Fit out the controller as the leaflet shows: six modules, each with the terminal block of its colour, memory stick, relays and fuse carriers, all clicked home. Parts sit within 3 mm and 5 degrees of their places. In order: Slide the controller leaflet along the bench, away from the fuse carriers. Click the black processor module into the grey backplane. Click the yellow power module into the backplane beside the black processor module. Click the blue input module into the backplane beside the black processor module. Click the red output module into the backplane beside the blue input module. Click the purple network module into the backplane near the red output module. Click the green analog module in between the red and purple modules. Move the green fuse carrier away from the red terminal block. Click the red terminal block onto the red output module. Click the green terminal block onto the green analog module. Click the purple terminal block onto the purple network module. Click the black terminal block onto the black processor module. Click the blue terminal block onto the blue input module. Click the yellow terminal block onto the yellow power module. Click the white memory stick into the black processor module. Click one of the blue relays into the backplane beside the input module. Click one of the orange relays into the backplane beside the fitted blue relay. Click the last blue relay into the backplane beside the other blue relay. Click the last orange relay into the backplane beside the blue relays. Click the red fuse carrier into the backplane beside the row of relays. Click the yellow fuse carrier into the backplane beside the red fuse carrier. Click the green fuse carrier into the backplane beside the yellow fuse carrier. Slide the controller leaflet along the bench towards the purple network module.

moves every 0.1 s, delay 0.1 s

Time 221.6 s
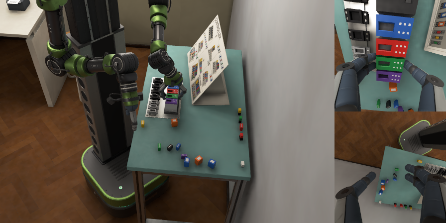C546 R471758484500600500477500597064t500459645i512540646m488540646e396731541 L511807566497600500599503490057t500537644i512462646m488462646e494720649

L510467498500496500500
L523467494500490500500
L538473490500484499500
L554481484501479499500
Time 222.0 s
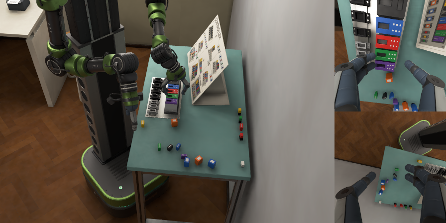C546 R471758484500600500477500597064t500459645i512540646m488540646e396731541 L516797565497600500600503496063t500541645i512461646m488461646e490720650

L565488480501475499500
L567494480501474499500
L565499481500475499500
L560502483501477498500
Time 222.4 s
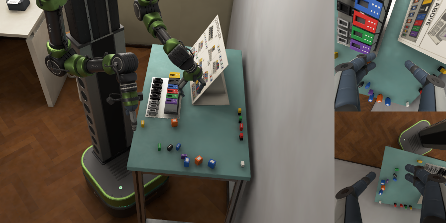C546 R471758483500600500477500597064t500459645i512540646m488540646e396731541 L536793559497600499597503523063t500541645i512461646m488460646e480726633

L557504484501478498500
L560506483501476498500
L565508481500474499500
L568510480500473499500
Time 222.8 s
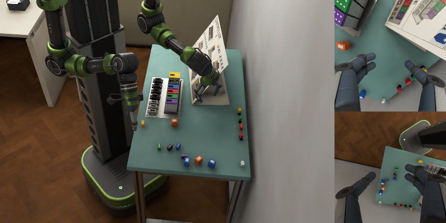C546 R471758483500600500477500597064t500459645i512540646m488540646e396731541 L555795553498600499588502548063t500541645i512461646m488460646e486731615

L567512480501473499500
L567515481501473499500
L566518481501474499500
L558519484501477499500
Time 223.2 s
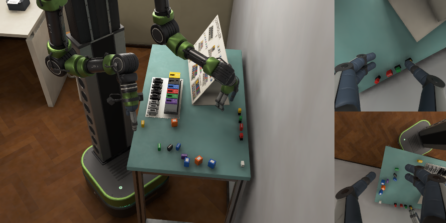C546 R471758483500600500477500597064t500459645i512540646m488540646e396731541 L577799546499600500569501572063t500541645i512461646m488460646e502732595

L545519488501482499500
L527515493500489499500
L513511496500494499500
L504506499
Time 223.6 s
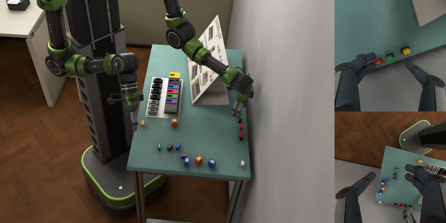C546 R471758483500600500477500597064t500459645i512540646m488540646e396731541 L592806542499600500554500584063t500541645i512461646m488460646e519727582

L501503500
hold
hold
hold
L499506500500501500500t500496500i500504500m500504500
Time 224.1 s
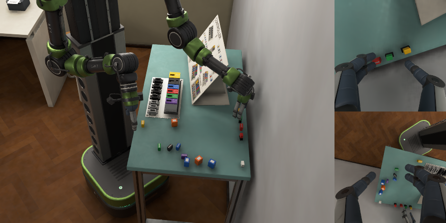C546 R471758483500600500477500597064t500459645i512540646m488540646e396731541 L593807542500600500553500585063t500541645i512461646m488460646e521726580

L499513500t500488500i500512500m500512500
L498520500500502500500t500488500i500512500m500512500
L498523500t500488500i500512500m500512500
L498520500t500498500i500501500m500501500
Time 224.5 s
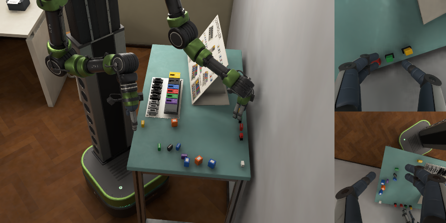C546 R471758483500600500477500597064t500459645i512540646m488540646e396731541 L593810541500600500553500585046t500532645i512469647m488469646e522725579

L499515500t500493499i500506499m500506499
Lt500497500i500503500m500503500
L499503501t500496500i500504500m500504500
Lt500499500i500501500m500501500
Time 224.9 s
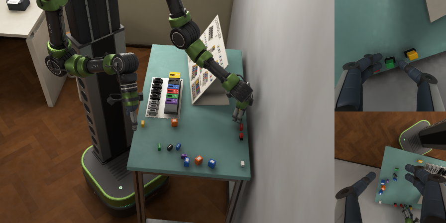C546 R471758483500600500477500597064t500459645i512540646m488540646e396731541 L593816541500600500554500584032t500525645i512476646m488476646e524724577

Lt500489497i500509498m500509498
Lt500498500i500502500m500502500
Lt500494499i500505499m500505499
Lt500487500m500513498
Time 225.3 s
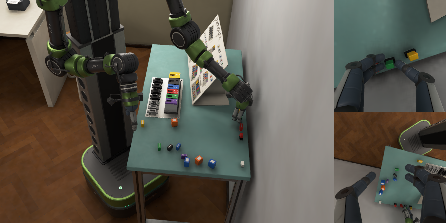C546 R471758483500600500477500597064t500459645i512540646m488540646e396731541 L593817541500600500554500584020t500518644i512481645m488481645e524724578

Lt500485499m500514497
Lt500485498m500514496
L499500501t500482495m500517494
Lt500482494m500517493
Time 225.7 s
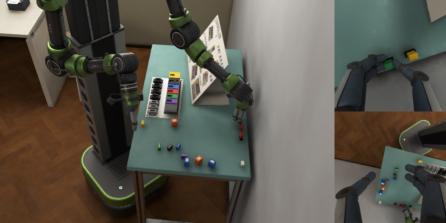C546 R471758483500600500477500597064t500459645i512540646m488540646e396731541 L593816541500600500554500584011t500511646i512483645m488484646e524724578

Lm500518493
Lt500485493m500520492
hold
hold
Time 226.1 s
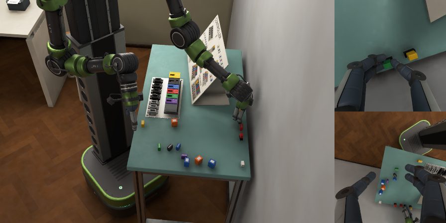C546 R471758483500600500477500597064t500459645i512540646m488540646e396731541 L593816541500600500554500584009t500508646i512483645m488482647e524724578

hold
L499498500
L497495500
L492490501499497500500
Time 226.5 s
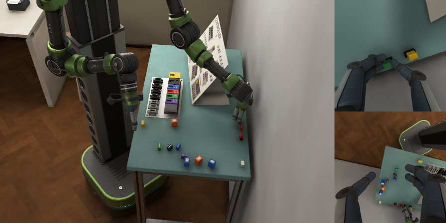C546 R471758483500600500477500597064t500459645i512540646m488540646e396731541 L593816541500600500554500584009t500508646i512483645m488482647e524724578

L483487503499494500500
L467486506498488499500
L453489508497483499500
L451495508497482499500
